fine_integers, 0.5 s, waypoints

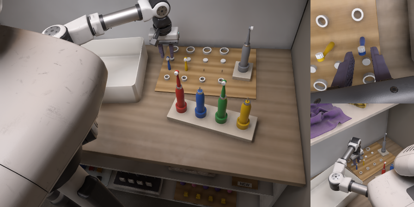R 761 -7 94, 0 -1 -100, -25 97 -1, 29. Base. Camera 52 -391 800, 51 36 -78, 40 -90 -16
76067,-741,9417,-3880,31136,-102,2888,0,0,0

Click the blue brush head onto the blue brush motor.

76115,-718,2486,-3878,31133,-103,2888,10,-4,-1
